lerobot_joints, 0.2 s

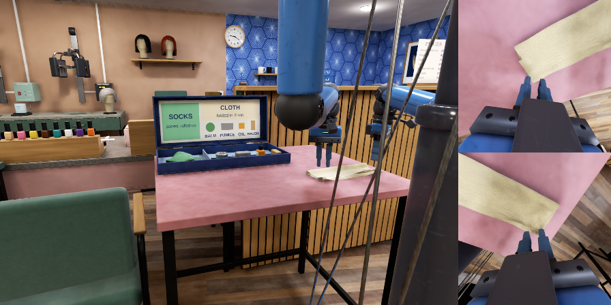R joints -4 1 99 3 -100 -47, 438 -182 62, -1 4 -100, 78 -62 -3, 18. L joints -31 -4 104 1 -98 12, 367 38 63, 2 -4 -100, -33 -94 3, 18. Torso joints 767. Base. Camera -464 366 309, 97 -1 -25, -1 -100 0
{"right_j1.pos": -3.9, "right_j2.pos": 0.6, "right_j3.pos": 99.1, "right_j4.pos": 2.6, "right_j5.pos": -100.0, "right_j6.pos": -47.0, "right_grip.pos": 19, "left_j1.pos": -30.9, "left_j2.pos": -4.3, "left_j3.pos": 104.5, "left_j4.pos": 1.5, "left_j5.pos": -98.0, "left_j6.pos": 11.9, "left_grip.pos": 19, "t1.pos": 766.7, "forward.pos": 0.0, "left.pos": 0.0, "turn_left.pos": 0.0}

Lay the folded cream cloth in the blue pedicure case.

{"right_j1.pos": -2.9, "right_j2.pos": 2.2, "right_j3.pos": 97.2, "right_j4.pos": 3.6, "right_j5.pos": -100.3, "right_j6.pos": -33.8, "right_grip.pos": 19, "left_j1.pos": -28.3, "left_j2.pos": -4.0, "left_j3.pos": 103.9, "left_j4.pos": 2.6, "left_j5.pos": -97.3, "left_j6.pos": 23.4, "left_grip.pos": 19, "t1.pos": 766.7, "forward.pos": 0.1, "left.pos": 0.0, "turn_left.pos": 0.0}
